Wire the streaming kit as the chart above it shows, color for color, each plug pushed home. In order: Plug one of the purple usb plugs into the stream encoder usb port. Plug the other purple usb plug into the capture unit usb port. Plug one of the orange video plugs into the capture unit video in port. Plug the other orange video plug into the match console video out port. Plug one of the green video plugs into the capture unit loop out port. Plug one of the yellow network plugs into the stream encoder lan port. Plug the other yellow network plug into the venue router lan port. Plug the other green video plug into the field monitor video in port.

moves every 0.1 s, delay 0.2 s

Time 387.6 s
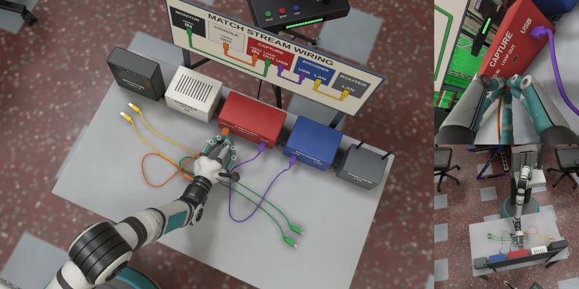C572 R503838363543523587457590497014t500485647i514495647m509512646r493513647l487495646e438736273

R501499505
R501499505499500499500r496492498l496504503
Rr496492498l495504503
R502499505l494504503
hold
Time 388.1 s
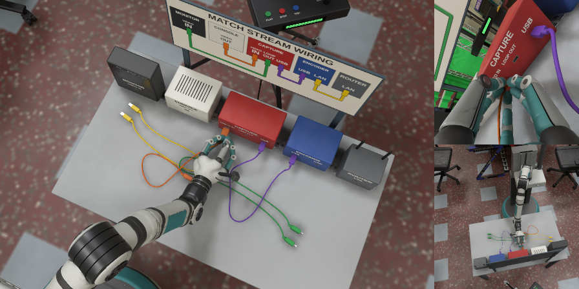C572 R502838363542523587458591496014t500485647i514495647m509512646r493513646l488495646e438735273

Rr495491498l493504504
R501500504
R500499502l492505504
R500499500498500499500t500498500i502499500m501502500r494493497l490504503
R499499500496499496500t500497500i503499500m502502501r494494497l488504503
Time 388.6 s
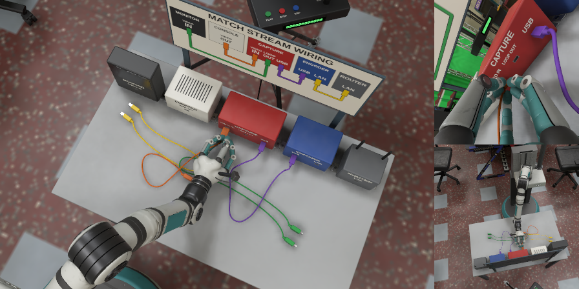C572 R502837363542523587458591496015t500485647i514495647m509512646r491513647l487494647e438735273

R498499500495497493500t500498500i502500500m501501500r495493496l490505502
R497499501494496489500t500496500i504499500m503503500r495496497l488503502
R497499502494495486500t500498500i502500500m501502500r498495497l492504501
R495500503495495485500t500498500i503499500m502502500r499496497l494503500
R494501502497495485500t500501500i499500500m499500500r503501499l504501498
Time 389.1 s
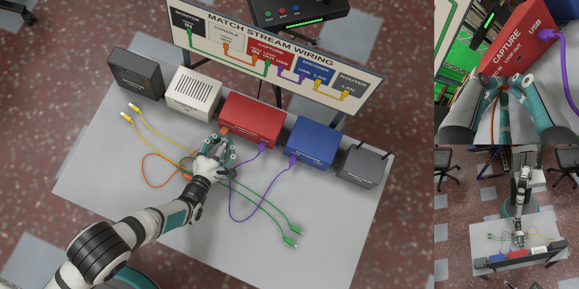C572 R501838364541525588473595486023t500481647i518494647m511515646r483512646l476495649e438734272

R495501501499496488500t500504498i494502497m497496498r507501499l513500495
R497500500500498491500t500507497i489503495m494492495r509498498l518501493
R499499500501499495500t500507497i490503495m494492495r508496497l515502494
R499500499t500498502i504499502m502502502r500503503l498498502
hold
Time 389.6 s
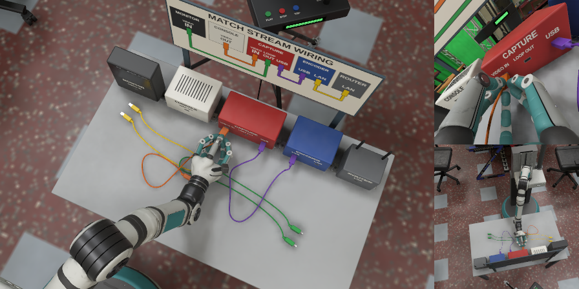C572 R499838365540519589492598482010t500486644i510496643m507510643r492510643l489497643e438737274

Rt500496502l494498503
R500499499
hold
hold
R499499498501500500500t500501500m499500500r501499500l501500500
R499499498502500499500t500504498i495501497m497496497r503495497l506502497
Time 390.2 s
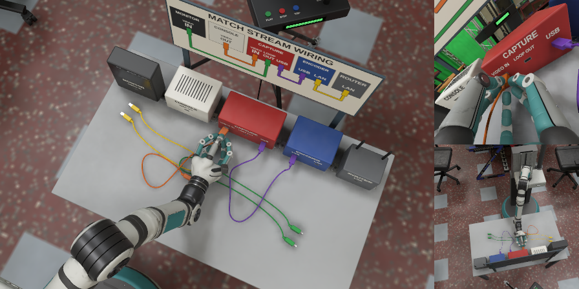C572 R499838364540519590492598483019t500482647i517495646m510514646r490514647l483494647e438737274

R499500498502500499500t500501500i499500500m499499500r501499500l502501500
R500500499503500499500t500504500i497501500m498497500r502497500l504501500
R501499499503500499500t500503501i499501502m499498502l502501501
R501499500502500499500i497501501m498497501
Rt500502499i498501499m498498499r502497499l503501499
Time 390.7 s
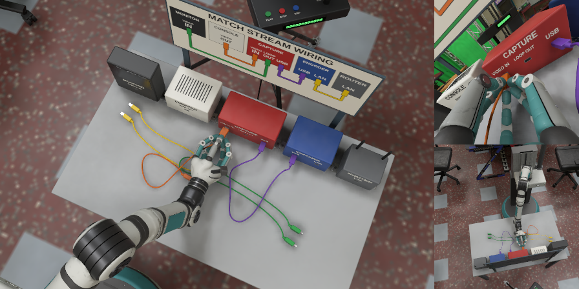C572 R499838364541515590494599487012t500486646i514495646m508512646r492511646l487496647e439739274

R500500501t500506497i491503495m495493495r506492495l510503495
R500499501501500500500t500501500i498500500m500499500r501499500l501500500
R500499502
Rt500502499i496501498m497497498r503497498l504501498
Rt500500501i499500500m499500500r500500501l499499501
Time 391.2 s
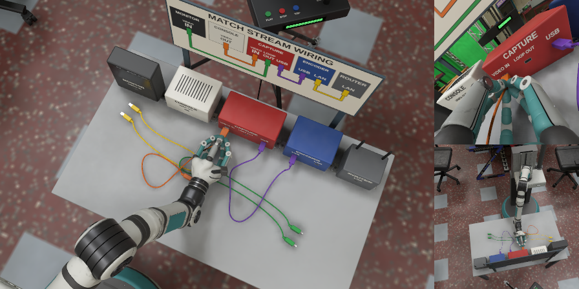C572 R499839365541513590494599488008t500488646i512496647m507510647r493510646l490497646e440740275

Rt500499500
Rt500499500r500501500l498499501
Rt500502500i498501500m499498500r502498500
R502498502t500504498i495502497m497496497r504495497l503500498
R502498503t500510495i488504493m492489492r509488492l511503494
R503498504t500516490i478507485m487481485r515481484l521506487
R503499505t500522485i469510475m481474475r520473474l529509477
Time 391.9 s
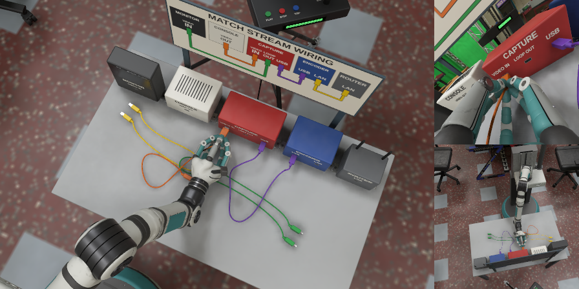C572 R500839365541513590494599488006t500490646i511496647m506509646r493509647l490497645e440740275

R502498506501500501500
R502499507
R502499508m483477477r517475476
R503499509
R503499510
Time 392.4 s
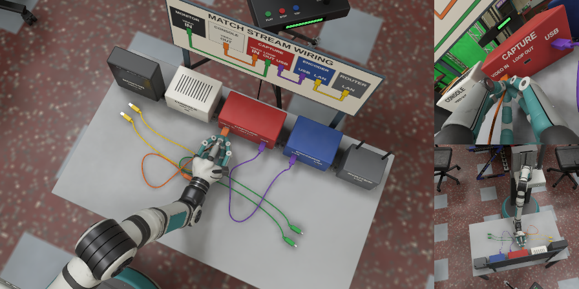C572 R500839365541513590493599489001t500492645i511496647m505506645r496508646l491497645e440741275

R503499511
hold
hold
R502499509
R503499509499499499500
